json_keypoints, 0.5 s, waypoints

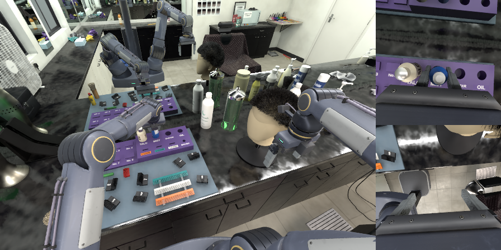R 261 -420 243, 0 0 -100, 0 -100 0, 110. L 689 -33 101, 41 1 -91, 0 -100 -1, 35. Base. Camera 53 -26 682, 71 -21 -67, -29 -96 0
{"right": {"points": [261.2, -419.8, 363.5, 260.9, -354.8, 243.5, 261.0, -484.8, 243.5]}, "left": {"points": [639.2, -33.3, 209.9, 688.8, -60.2, 100.5, 688.6, -4.8, 100.8]}, "base": [0.0, 0.0, 0.000]}

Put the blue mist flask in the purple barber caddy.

{"right": {"points": [261.1, -419.6, 363.5, 260.9, -354.7, 243.5, 260.9, -484.7, 243.6]}, "left": {"points": [639.6, -32.6, 196.2, 689.2, -65.4, 86.7, 689.0, 2.0, 87.1]}, "base": [0.1, 0.0, 0.000]}
